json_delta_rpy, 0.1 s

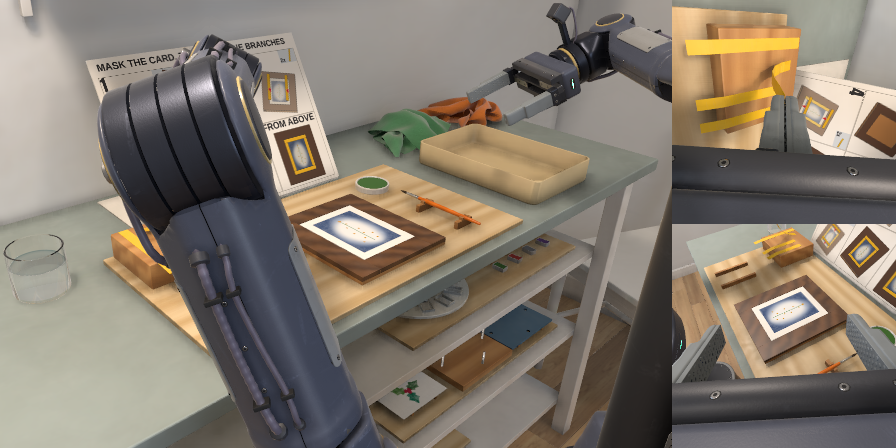R 529 -259 223, 11 91 -41, 99 -12 0, 110. L 553 242 153, 58 20 -79, 75 26 61, 0. Base. Camera -265 373 506, 81 -37 -45, -41 -91 3

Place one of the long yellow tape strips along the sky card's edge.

{"left": {"position": {"x": 0.9, "y": 0.4, "z": 2.4}}}
